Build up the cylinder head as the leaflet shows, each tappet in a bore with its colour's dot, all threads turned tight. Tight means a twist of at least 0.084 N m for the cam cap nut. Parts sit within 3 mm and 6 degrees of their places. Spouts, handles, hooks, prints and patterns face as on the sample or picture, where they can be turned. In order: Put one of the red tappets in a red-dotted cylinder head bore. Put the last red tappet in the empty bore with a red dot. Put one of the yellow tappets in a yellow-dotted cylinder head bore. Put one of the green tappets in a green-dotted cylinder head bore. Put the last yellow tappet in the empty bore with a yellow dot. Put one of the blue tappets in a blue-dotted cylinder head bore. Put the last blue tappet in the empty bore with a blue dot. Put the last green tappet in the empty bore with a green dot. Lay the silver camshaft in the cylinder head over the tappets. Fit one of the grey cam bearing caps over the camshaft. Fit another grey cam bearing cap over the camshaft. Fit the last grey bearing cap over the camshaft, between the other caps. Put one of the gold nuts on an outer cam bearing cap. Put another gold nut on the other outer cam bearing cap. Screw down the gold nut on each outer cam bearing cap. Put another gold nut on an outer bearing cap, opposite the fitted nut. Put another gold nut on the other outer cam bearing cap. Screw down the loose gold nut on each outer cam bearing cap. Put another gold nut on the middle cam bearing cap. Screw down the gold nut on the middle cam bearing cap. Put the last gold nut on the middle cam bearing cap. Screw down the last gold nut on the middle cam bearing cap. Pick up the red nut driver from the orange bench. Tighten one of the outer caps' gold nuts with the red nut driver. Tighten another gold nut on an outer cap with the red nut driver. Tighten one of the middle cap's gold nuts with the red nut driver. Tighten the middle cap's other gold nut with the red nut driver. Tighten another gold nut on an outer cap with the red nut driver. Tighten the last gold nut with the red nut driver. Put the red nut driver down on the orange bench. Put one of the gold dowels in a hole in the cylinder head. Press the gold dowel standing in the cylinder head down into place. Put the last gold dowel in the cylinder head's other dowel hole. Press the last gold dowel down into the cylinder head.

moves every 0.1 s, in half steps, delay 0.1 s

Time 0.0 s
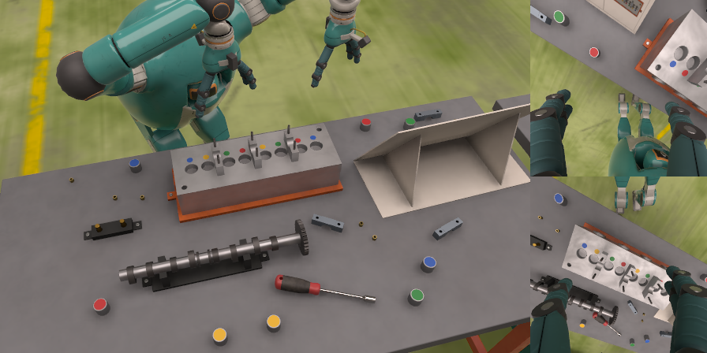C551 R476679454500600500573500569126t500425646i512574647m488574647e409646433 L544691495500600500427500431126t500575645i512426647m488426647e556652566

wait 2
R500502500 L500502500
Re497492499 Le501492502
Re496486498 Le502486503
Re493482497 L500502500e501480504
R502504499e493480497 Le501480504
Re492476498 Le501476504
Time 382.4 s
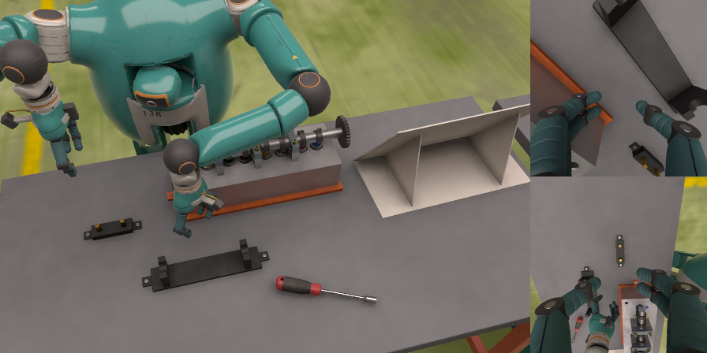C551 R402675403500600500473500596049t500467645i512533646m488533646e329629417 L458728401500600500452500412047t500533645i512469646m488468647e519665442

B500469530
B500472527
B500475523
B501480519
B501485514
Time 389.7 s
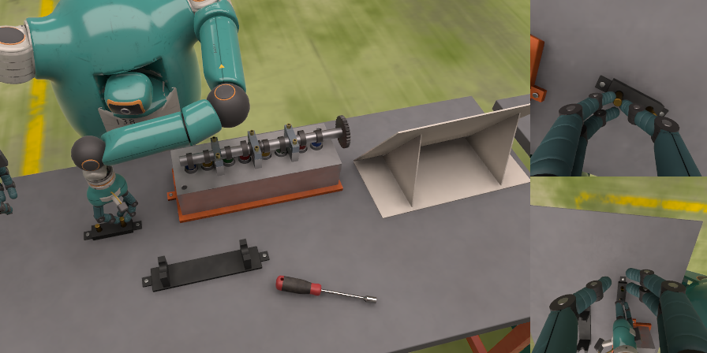C551 R367694392500600500466500594019t500481645i512518646m488518647e298636418 L411733409501600500422501437002t500510645i512488647m488494645e480667436

R547548519500552500500e531506464 L535438520
R556556522502562499500 L551430526
R560560524500568500500 L562424530
R559564525500572500500 L566422533
R560564527500572500500 L567422534
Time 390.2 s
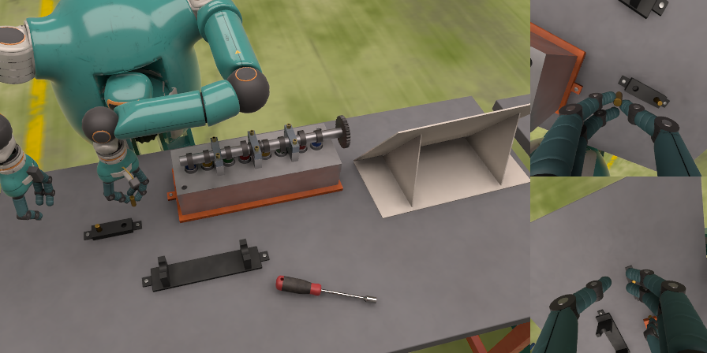C551 R381709398500600500519500598019t500481645i512518646m488518647e309641406 L423715415501600499422500437002t500510645i512488647m488494645e495656440

R560562524502570499500 L567424534
R556562522500566500500e561526458 L570426535
R548560521499558498500e555528467 L571430536
R536550517499544498500 L575438539
R521540510500528500500 L581450541
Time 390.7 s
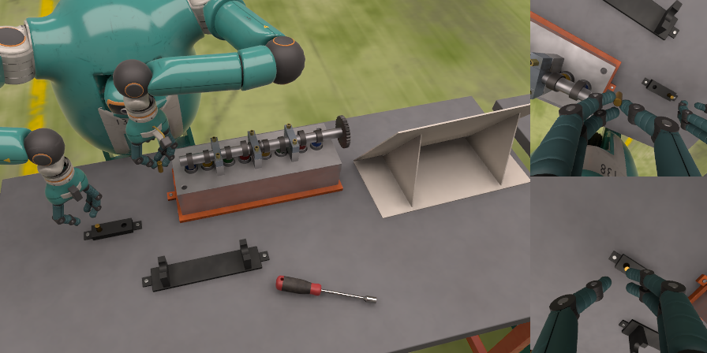C551 R396725404500600501571499571019t500481645i512518646m488518647e324649395 L442695425501600499422500437002t500510645i512488647m488494645e513646452

R512524504500514500500 L588462544
R504512502 L590474547
L593484548t500497499i500507497
L595490547500502500500
R500500500 L596494548
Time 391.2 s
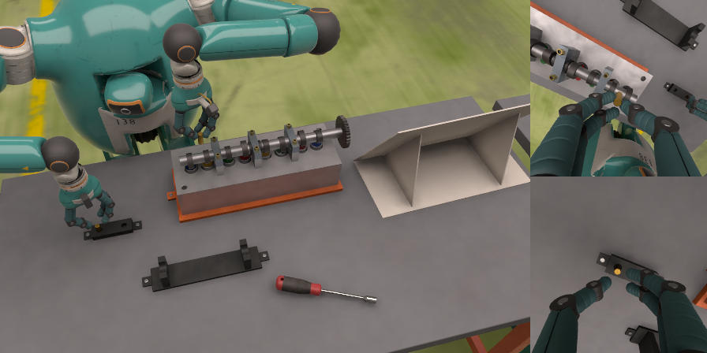C551 R398730405500600501577499564019t500481645i512518646m488518647e326651394 L467687437501600499422500437002t500510645i512488647m488494645e533644474

L596498548
L596500548e541490620
R500500500500502500500 L596498548
L596498548
R500500500500500500500 L596500548
